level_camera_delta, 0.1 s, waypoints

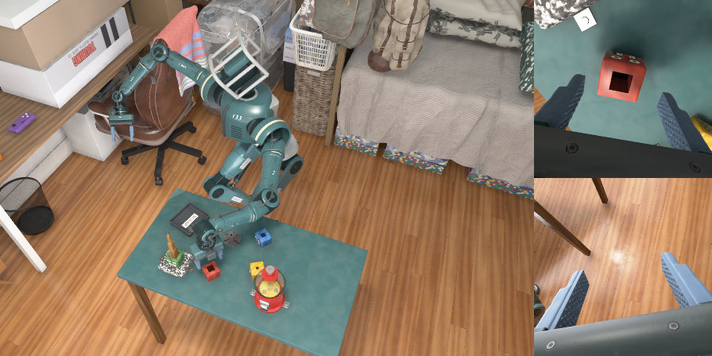R -715 1526 1579, 4 74 -67, -100 0 -6, 78. L -213 1459 849, -1 100 1, 87 0 49, 78. Base. Camera 1553, 0 76 66, 100 0 0

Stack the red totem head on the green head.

R500500500500499500500 L502506497499500500500 B500500500
